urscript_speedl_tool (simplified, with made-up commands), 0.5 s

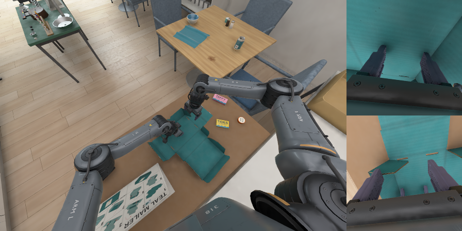R 122 713 344, -2 100 2, 67 3 -74, 90. L 33 790 251, 28 93 25, -67 0 74, 70. Base. Camera 809, 0 91 42, 100 0 0

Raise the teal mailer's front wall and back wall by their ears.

right: speedl(in_tool([-0.001, 0.070, 0.023, 0.00, 0.00, 0.00]), a=5)
right: rq_move(14)
left: speedl(in_tool([0.000, 0.000, 0.000, 0.00, 0.00, 0.00]), a=5)
left: rq_move(65)
set_base([0.000, 0.000, 0.000])
